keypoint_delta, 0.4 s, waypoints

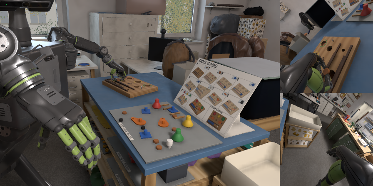R -132 268 366, 0 100 0, 97 0 -25, 96, tips 15 -12 123, 21 106 124, 4 106 125, -13 107 122, -28 104 102. L -127 470 1423, 0 100 -1, -99 0 -16, 8, tips 18 -29 106, 18 -62 107, 7 -43 68, -10 -41 61, -22 -41 55. Base. Camera 526, 1 36 93, 100 -4 0

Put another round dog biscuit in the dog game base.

R500500500500500500500500500 L500507501504501500495501498t500499499i500502499m500500500r500500500l500500500 B500500500
